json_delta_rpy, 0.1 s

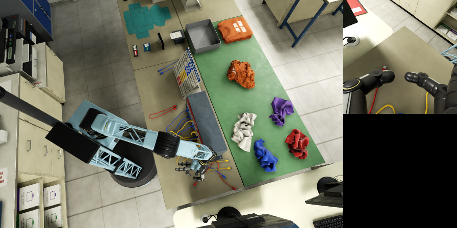R 87 -662 128, -64 13 -76, 9 99 9, 20, tips 0 -23 158, 30 122 159, 0 20 160, -30 125 157. Camera -26 -639 1659, 30 22 -93, 48 -88 -5

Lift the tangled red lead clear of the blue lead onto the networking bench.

{"arm": {"position": {"x": 1.1, "y": -12.5, "z": -13.7}, "rotation": {"roll": -0.1, "pitch": -0.3, "yaw": -3.6}}}
